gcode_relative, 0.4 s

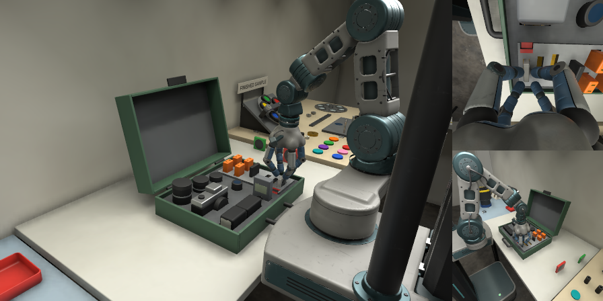R 316 -238 95, 1 -3 -100, 72 -69 3, 26, tips 0 -22 157, 22 0 156, 0 22 156, -22 0 157. Base. Camera -92 680 563, 53 -76 -38, -81 -58 4

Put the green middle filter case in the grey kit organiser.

G91 G1 X35.3 Y-46.0 Z8.6 A-0.5 B-2.2 C12.7 S29.5
M100 (thumb) 0.0 -1.9 1.0
M100 (index) 1.9 0.0 1.1
M100 (middle) 0.0 1.7 1.0
M100 (ring) -1.8 0.0 1.0
